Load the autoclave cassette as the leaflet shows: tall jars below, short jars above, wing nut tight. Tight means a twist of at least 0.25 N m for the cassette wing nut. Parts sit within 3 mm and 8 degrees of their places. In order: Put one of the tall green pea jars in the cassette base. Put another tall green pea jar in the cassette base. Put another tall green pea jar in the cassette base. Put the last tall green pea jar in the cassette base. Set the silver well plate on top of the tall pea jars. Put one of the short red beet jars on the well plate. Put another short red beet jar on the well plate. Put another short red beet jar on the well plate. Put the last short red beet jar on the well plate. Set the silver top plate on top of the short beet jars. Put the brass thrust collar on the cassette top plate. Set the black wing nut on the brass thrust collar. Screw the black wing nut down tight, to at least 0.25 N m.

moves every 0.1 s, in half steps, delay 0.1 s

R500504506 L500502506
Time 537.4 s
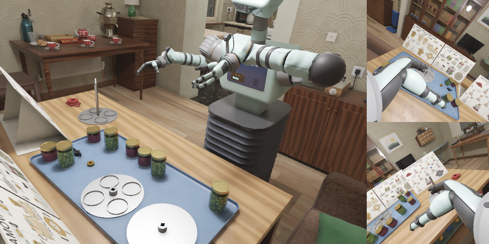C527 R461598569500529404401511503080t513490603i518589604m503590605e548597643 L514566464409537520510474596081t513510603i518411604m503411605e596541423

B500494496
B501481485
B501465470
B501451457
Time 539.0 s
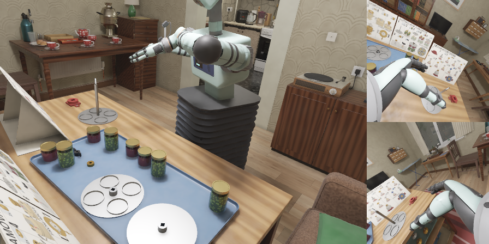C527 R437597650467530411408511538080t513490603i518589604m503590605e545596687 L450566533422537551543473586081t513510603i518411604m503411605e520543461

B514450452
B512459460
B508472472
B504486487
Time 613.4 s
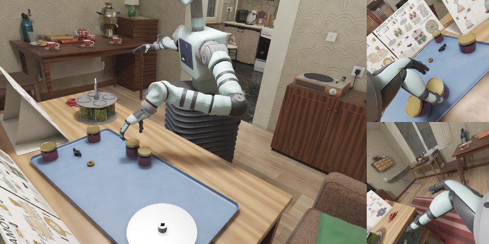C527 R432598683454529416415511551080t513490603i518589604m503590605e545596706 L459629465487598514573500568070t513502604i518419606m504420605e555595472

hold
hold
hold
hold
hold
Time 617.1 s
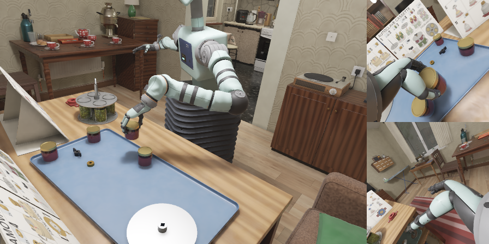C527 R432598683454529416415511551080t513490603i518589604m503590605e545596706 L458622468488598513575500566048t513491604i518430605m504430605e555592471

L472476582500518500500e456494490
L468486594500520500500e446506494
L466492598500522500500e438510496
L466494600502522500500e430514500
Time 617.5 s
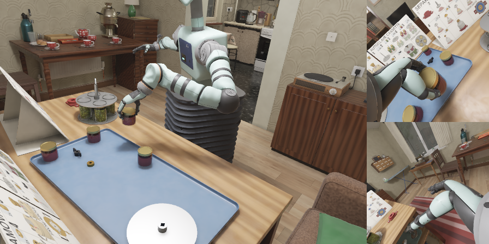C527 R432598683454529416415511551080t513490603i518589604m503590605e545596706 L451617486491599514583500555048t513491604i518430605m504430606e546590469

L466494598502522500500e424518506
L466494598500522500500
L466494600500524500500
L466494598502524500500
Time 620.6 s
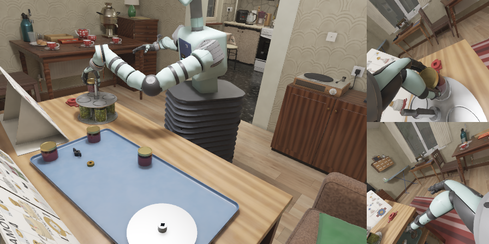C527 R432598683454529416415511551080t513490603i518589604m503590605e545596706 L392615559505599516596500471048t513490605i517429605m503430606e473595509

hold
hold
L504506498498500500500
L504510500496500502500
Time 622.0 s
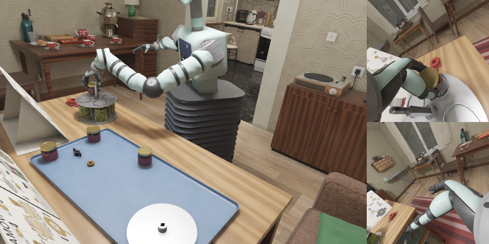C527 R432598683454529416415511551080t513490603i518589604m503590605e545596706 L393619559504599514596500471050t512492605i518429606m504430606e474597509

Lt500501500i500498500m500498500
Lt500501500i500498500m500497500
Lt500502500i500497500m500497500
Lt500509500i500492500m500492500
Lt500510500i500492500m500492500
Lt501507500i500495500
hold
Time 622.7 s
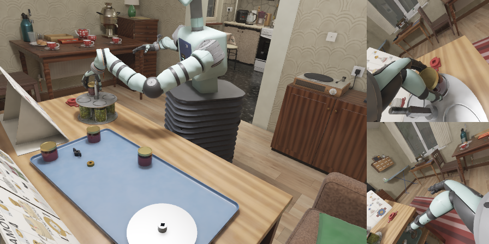C527 R432598683454529416415511551080t513490603i518589604m503590605e545596706 L393619559504599514596500471066t512500605i518421606m504422606e474597509

hold
hold
L502484498
L502464496
L502442496
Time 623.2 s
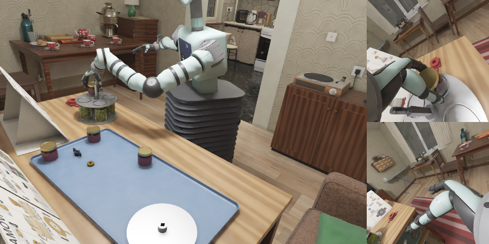C527 R432598683454529416415511551080t513490603i518589604m503590605e545596706 L393618559504599514596500471071t513503605i518419606m504419606e474596509

L504428496
L512426486502496498500
L522432474504490498500
L536452454506482498500
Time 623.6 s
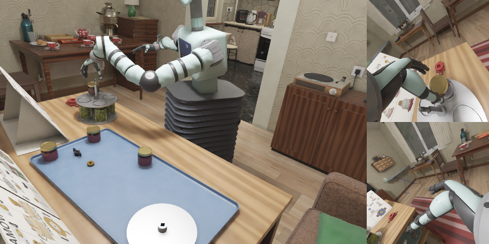C527 R432598683454529416415511551080t513490603i518589604m503590605e545596706 L394603558504599514596500472071t513503605i518419606m504419606e471589506

L548472438510476498500
L558488424512470498500
L566498418512468498500
L568504416514466498500e574514432
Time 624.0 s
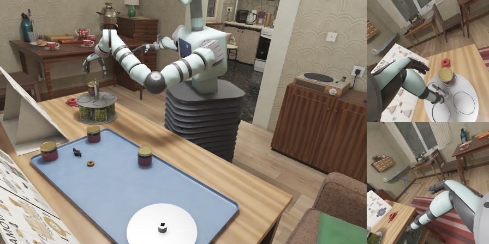C527 R432598683454529416415511551080t513490603i518589604m503590605e545596706 L403596545502598522599500490071t513502605i518419606m504419606e479587494

L568506416514466498500e580514438
L568512416514468500500e586510442
L568520416514468500500e594510446
L568528418512466500500e600514456
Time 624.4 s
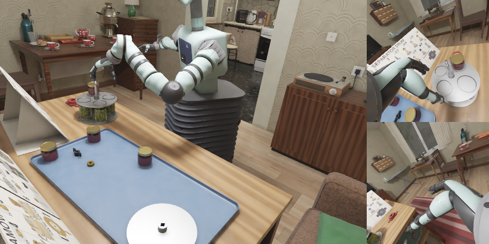C527 R432598683454529416414511551080t513490603i518589604m503590605e545596706 L419597525493594532598501518071t513502605i518419606m504419606e503592477

L568534418512466502500e604514464
L566538420512468504500e608514472
L566540420512468504500e610514484
L566538420512468504500e610514494
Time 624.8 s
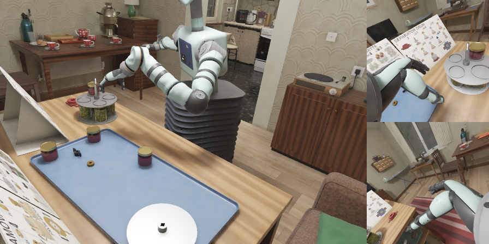C527 R432598683454529416414511551080t513490603i518589604m503590605e545596706 L431602510483591538592500539071t513502605i518419606m504419606e521595472

L566540420510468506500e608514504
L566542422510466506500e606518512
L568540422510466506500e600520522
L568540420508468508500e594524532
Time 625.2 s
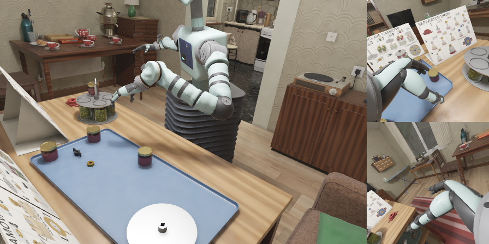C527 R432598683454529416414511551080t513490603i518589604m503590605e545596706 L445610493470587540580500560071t513502605i518419606m504419606e545600473

L566540420508466508500e586526540
L566540422508466508500e578528546
L568540422506466510500
L568542422506466510500
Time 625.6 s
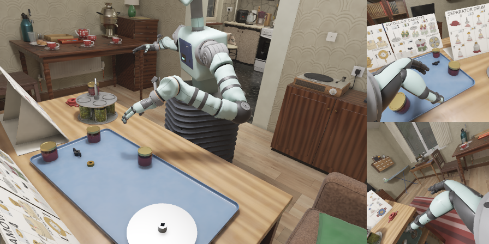C527 R432598683454529416414511551080t513490603i518589604m503590605e545596706 L459617476455581537563499578071t513502605i518419606m504419606e564606481

L566542422506466510500
L564540426504468510500
L560538432504470510500
L550532444502474508500
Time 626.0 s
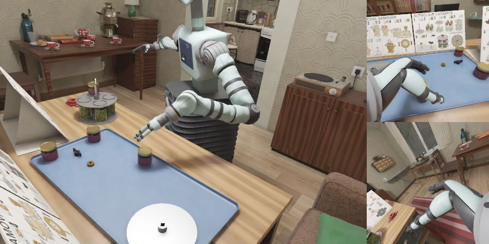C527 R432598683454529416415511551080t513490603i518589604m503590605e545596706 L472625459441575528543499590071t513503605i518419606m504419606e576612493

L538524458500480506500
L520514476
L506508492500496500500
hold
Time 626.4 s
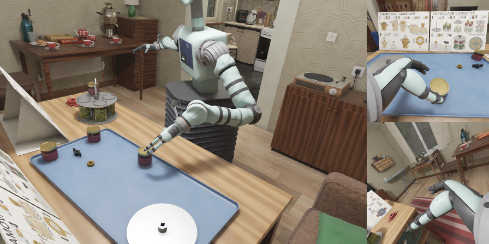C527 R432598683454529416415511551080t513490603i518589604m503590605e545596706 L480629449434572521530500595071t513503605i518419606m504419606e579615498

hold
hold
hold
L500502502
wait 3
L494514502
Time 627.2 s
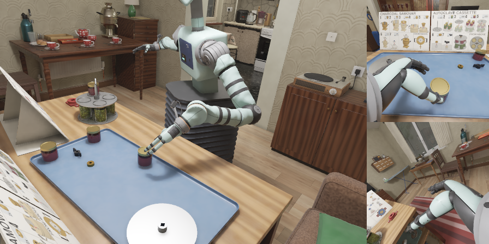C527 R432598683454529416415511551080t513490603i518589604m503590605e545596706 L480630449434572520529500596071t513503605i518419606m504419606e579615499

L486528504
L482536506
L480542508
L482540506
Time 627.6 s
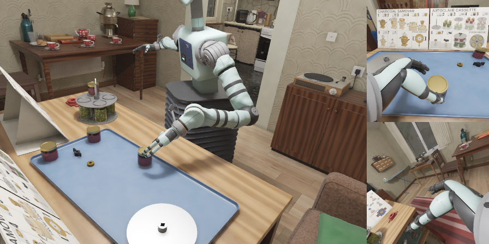C527 R432598683454529416415511551080t513490603i518589604m503590605e545596706 L477634450434572520529500596071t513503605i518419606m504419606e577618500

L486532504e482520512
L492524504
L494518504
hold
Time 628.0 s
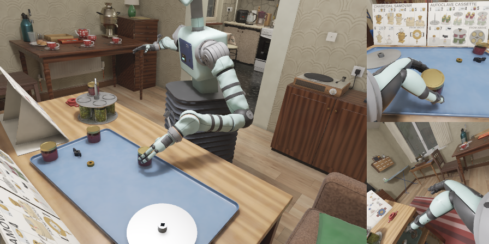C527 R432598683454529416415511551080t513490603i518589604m503590605e545596706 L474641451434572520529500596071t513503605i518419606m504419606e573622503

hold
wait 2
Lt500498500i500502500m500502500
Lt500492500i500507500m500508500
Lt500489500i500511500m500512500
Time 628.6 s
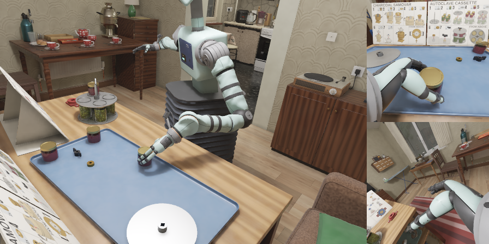C527 R432598683454529416415511551080t513490603i518589604m503590605e545596706 L474642452434572520529500596066t513500605i518422606m504422606e572623503

Lt499489500i500510500m500512500
Lt499490500i500510500m500512500
Lt500501500i500507500m500501500
Lt500493500i499502500m500502499
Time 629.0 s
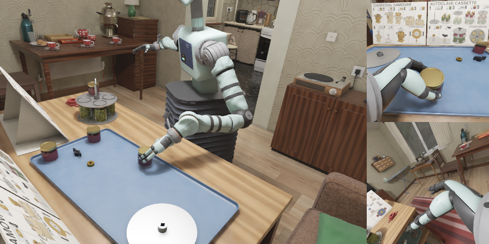C527 R432598683454529416415511551080t513490603i518589604m503590605e545596706 L474642451434572520529500596050t513494605i518432606m503430606e572623503

Lt501484498i499505499m500504498
Lt501477497i499508498m500506498
L500494500i500509499m500507499
L500484500t501479497i500513498m500511498
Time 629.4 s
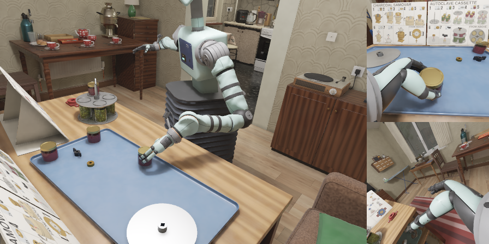C527 R432598683454529416415511551080t513490603i518589604m503590605e545596706 L474642452434572520529500596048t513491605i518432605m503429605e572623503

L496470508
L490462520500502502500
L480458538
L470458554500504500500
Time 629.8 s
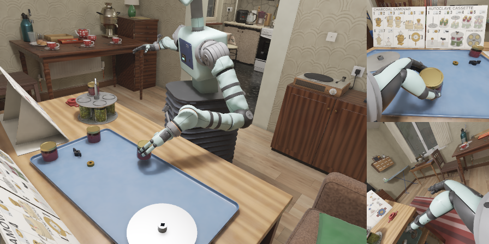C527 R432598683454529416415511551080t513490603i518589604m503590605e545596706 L472635454434572521530500596048t513491605i518432605m503430605e572622502

L460464570500504500500
L452470582500506500500
L450474586500506500500
L450474586500506500500
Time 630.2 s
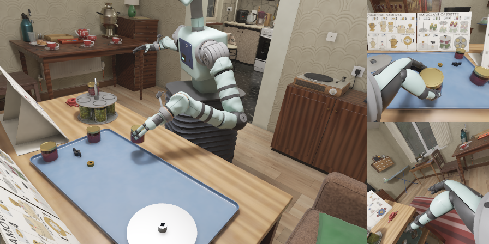C527 R432598683454529416415511551080t513490603i518589604m503590605e545596706 L462627470434572522533500595048t513491605i518432605m503430605e567625502

L452474584500506500500
L452474586502506500500
L450474586500506500500
L450474586500506500500
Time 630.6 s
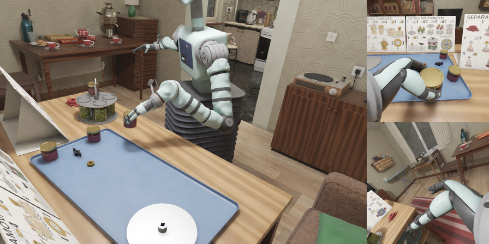C527 R432598683454529416415511551080t513490603i518589604m503590605e545596706 L451621489435572525536500593048t513491605i518432605m503430605e554630504

L450474586502506500500
L452474586502506500500
L452476586500506500500
L452478586500508502500
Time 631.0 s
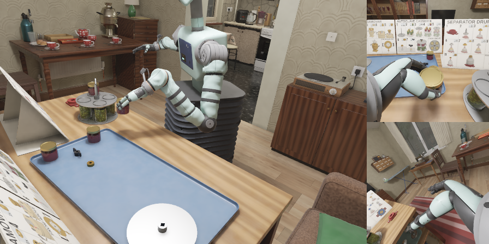C527 R432598683454529416415511551080t513490603i518589604m503590605e545596706 L440616509436572527539500592048t513491605i518433605m503430605e535635510

L452480586500508502500e418500542
L452484586500506500500e420494538
L450490586502506500500e426486522
L450496588502506500500e430478506
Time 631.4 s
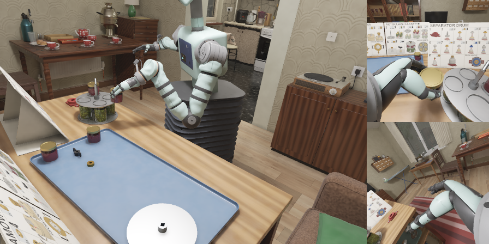C527 R432598683454529416415511551080t513490603i518589604m503590605e545596706 L429611528438572530544500590048t513491605i518433605m503430605e518636519

L452500586500506500500e430472494
L454502582500506500500e434472500
L460506570e448480516
L470510554502504502500
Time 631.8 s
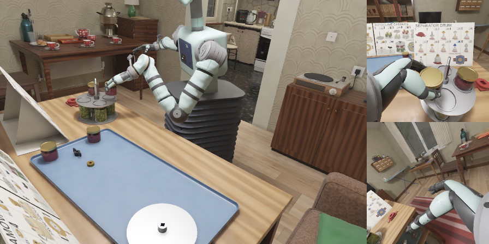C527 R432598683454529416415511551080t513490603i518589604m503590605e545596706 L418611547439572532547501588048t513491605i518433605m503430605e504630519

L482514534
L492514518502504500500
L498508506
hold
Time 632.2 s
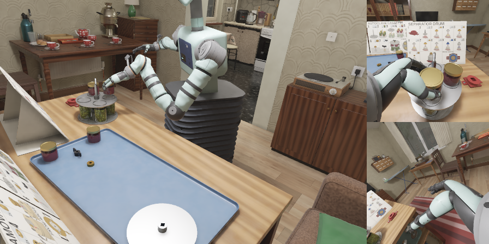C527 R432598683454529416415511551080t513490603i518589604m503590605e545596706 L414614554439572534549500587048t513491605i518433605m503430605e499629522

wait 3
L504500498
L506500496
hold
hold
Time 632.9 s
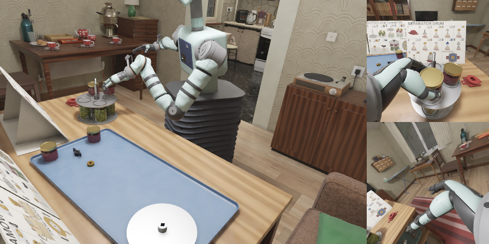C527 R432598683454529416415511551080t513490603i518589604m503590605e545596706 L414614554440572534549500587048t513491605i518433605m503430605e500629522

hold
L500508500500498498500
L498514498498498498500
L498518498498500498500
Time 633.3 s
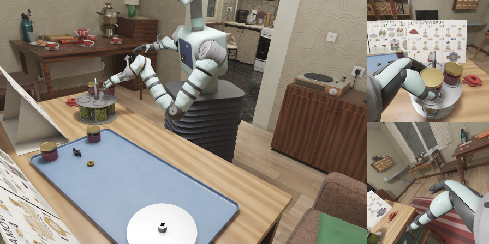C527 R432598683454529416415511551080t513490603i518589604m503590605e545596706 L414615554440573533548500588048t513491605i518433605m503430605e500629523

L500520498
L502518498500500498500
L502512498
L502506500
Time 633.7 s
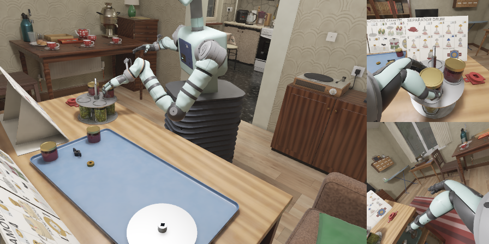C527 R432598683454529416415511551080t513490603i518589604m503590605e545596706 L413619553441574533548500588048t513491605i518433605m503430605e500629522

hold
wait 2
L502504498t500489499i500506499m501505499
Lt499500500i500500501m500501500e496496494
Lt500501500i500499500m500499500
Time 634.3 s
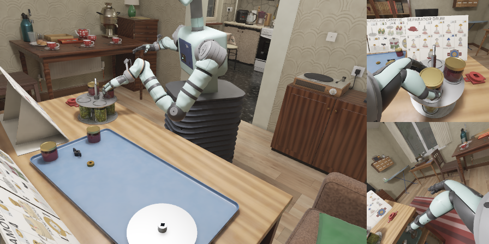C527 R432598683454529416415511551080t513490603i518589604m503590605e545596706 L413619553441574533548500588048t513492605i518432605m503430605e501629522

Lt500501500i500498500m499498500
L502502500t500501500i500498500m500498500
Lt500502500i500497500m500497500
Lt499508500i500491500m500492500
Lt500508500i500490500m500492500
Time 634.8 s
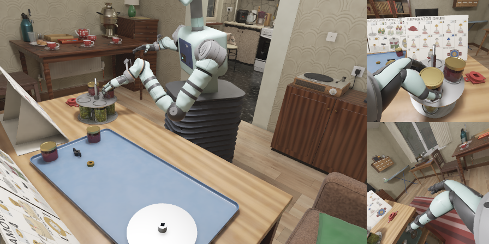C527 R432598683454529416415511551080t513490603i518589604m503590605e545596706 L413620553441574533548500588055t513495605i518429605m503426605e500629521

hold
hold
hold
hold
L508486496
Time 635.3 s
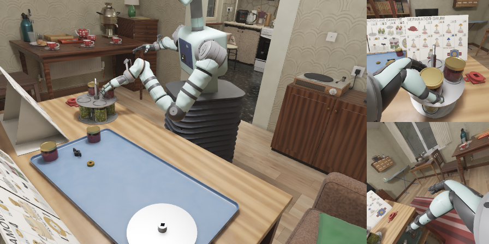C527 R432598683454529416415511551080t513490603i518589604m503590605e545596706 L413620553441574533548500588070t513502605i518420606m503419605e500629521

L514472490
L528470482
L542474472500498502500
L554486458500496502500e532514488
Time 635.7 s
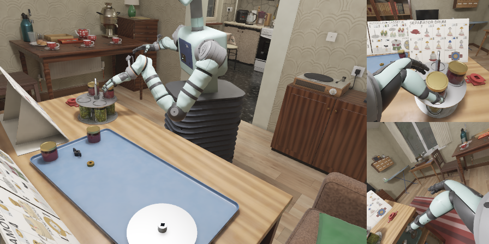C527 R432598683454529416415511551080t513490603i518589604m503590605e545596706 L418614551441574533548500588070t513502605i518420606m503419605e501630522

L560500446500496502500e546514472
L548512434500496502500e552510460
L528518424502494502500e548500450
L502520414502494500500e534486440
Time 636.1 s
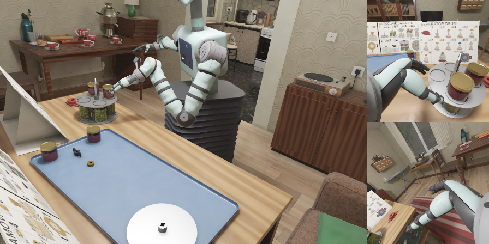C527 R432598683454529416415511551080t513490603i518589604m503590605e545596706 L428614538439573531546500589070t513502605i518420606m503419605e512633516

L480518408500494502500e520476436
L466518406500494502500e512472438
L462518404500494502500e506470446
L462518404500494502500e504468450
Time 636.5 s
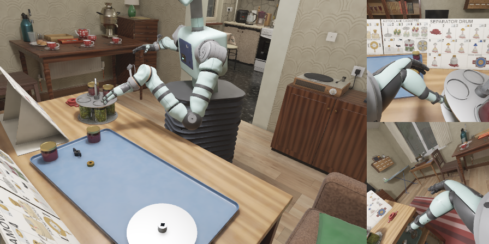C527 R432598683454529416415511551080t513490603i518589604m503590605e545596706 L423618518437572529542500591070t513502605i518420606m503419605e518628502

L460518404500494502500
L460516404500494504500
L460516404500494504500
L460518404500494502500
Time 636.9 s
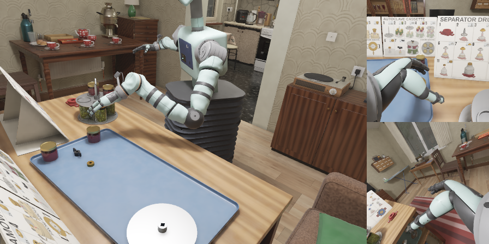C527 R432598683454529416415511551080t513490603i518589604m503590605e545596706 L413621497435571527538500592070t513502605i518420606m503419605e518622493

L460518406500494502500e482466472
L460518406500494504500
L460518404500494504500
L460518404500494502500
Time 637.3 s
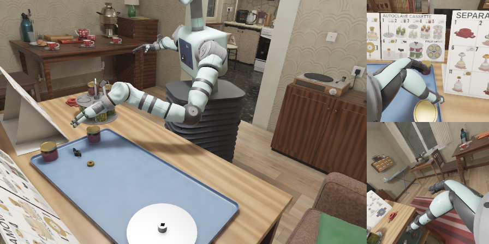C527 R432598683454529416415511551080t513490603i518589604m503590605e545596706 L404625476433570525535500594070t513502605i518420606m503419605e515615487

L460516406500494502500
L462516410500494504500
L466516418
L472514434498496502500
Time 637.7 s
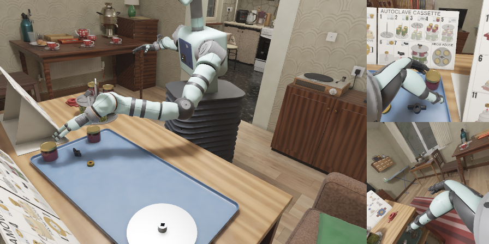C527 R432598683454529416415511551080t513490603i518589604m503590605e545596706 L395628456431568523531499595070t513502605i518420606m503419605e507608485

L478510450
L488506474500496500500
hold
hold
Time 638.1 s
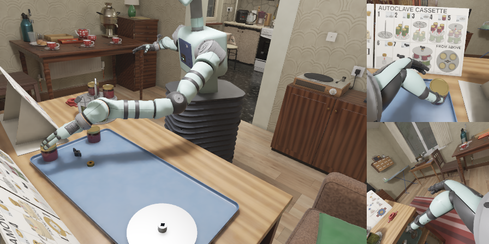C527 R432598683454529416415511551080t513490603i518589604m503590605e545596706 L391630447430568522529499596070t513502605i518420606m503419605e499602485

hold
hold
hold
L500500502
hold
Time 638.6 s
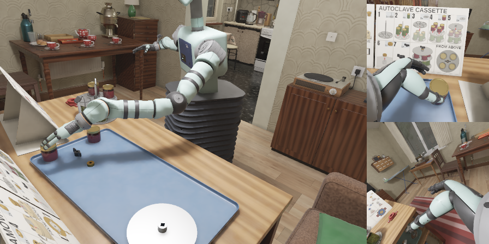C527 R432598683454529416415511551080t513490603i518589604m503590605e545596706 L391630447430568521529500596070t513502605i518420606m503419605e499602485

L500502502
hold
hold
L502500500
L498510502
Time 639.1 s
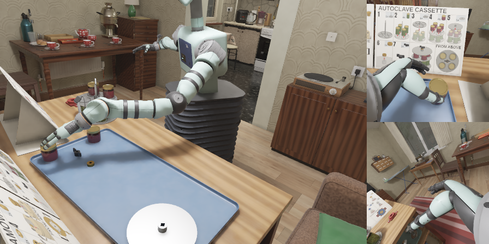C527 R432598683454529416415511551080t513490603i518589604m503590605e545596706 L391630447430568521529500596070t513502605i518420606m503419605e499602485

L490528504
L484542506
L482548508
L482542506
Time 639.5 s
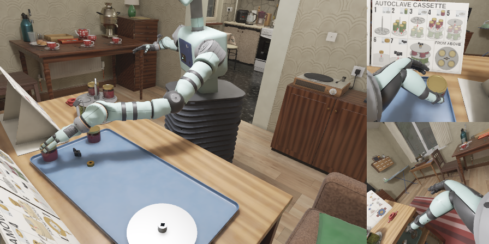C527 R432598683454529416415511551080t513490603i518589604m503590605e545596706 L389635448430568522529500596070t513502605i518420606m503419605e495603488

L488532504498500500500
L494518504
hold
hold
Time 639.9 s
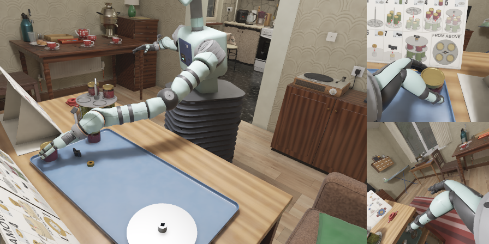C527 R432598683454529416415511551080t513490603i518589604m503590605e545596706 L386642449430568521529500596070t513502605i518420606m503419605e490602491

hold
Lt500495500i499505500m501506500
Lt500489500i499510500m501511500
Lt500488500i500511500m500512500
Lt499489500i500511500m500512500
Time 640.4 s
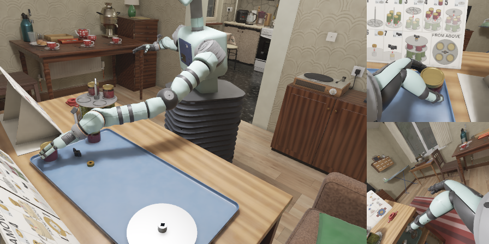C527 R432598683454529416415511551080t513490603i518589604m503590605e545596706 L386642449430568521529500596061t513498605i518424606m504424605e490602492

Lt499489500i500511500m500511500
Lt500496500i500501500m500501500
Lt501487499i500504499m500501499
Lt502478497i500509498m500503498
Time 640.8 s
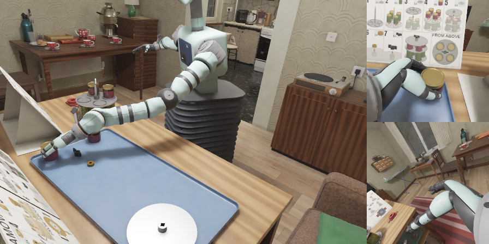C527 R432598683454529416415511551080t513490603i518589604m503590605e545596706 L386642449430568521529500596050t513494605i518432606m503432606e490602492

L500496500i500511498m500506498
L500488500t501478496i499514498m500509498
L502470500i499515499m500510499
L504450502
